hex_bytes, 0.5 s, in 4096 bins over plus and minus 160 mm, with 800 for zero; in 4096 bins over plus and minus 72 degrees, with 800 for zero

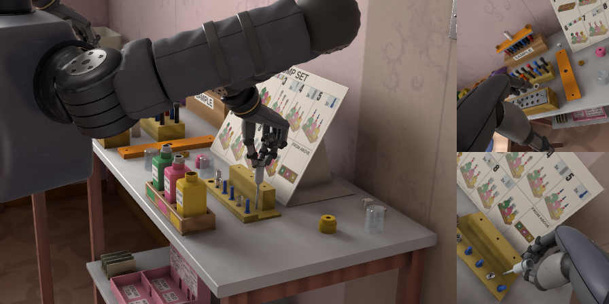R 72 469 1267, 2 100 2, 72 -3 70, 13, tips 15 31 125, 24 58 126, 7 60 125, -10 40 63, -21 39 57. L -361 333 1592, 0 100 0, -73 0 -68, 96, tips 15 12 123, 21 -106 124, 4 -106 125, -13 -107 122, -28 -104 102. Base. Camera 1413, 0 34 94, 100 -1 0

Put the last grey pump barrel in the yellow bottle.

91558045580A7EEA17FFF8017FD7FF7FB7F27F57F67F080080180B7D27FC8107D1800800800800800800000800800800800800800800800800800800800800800800800800800
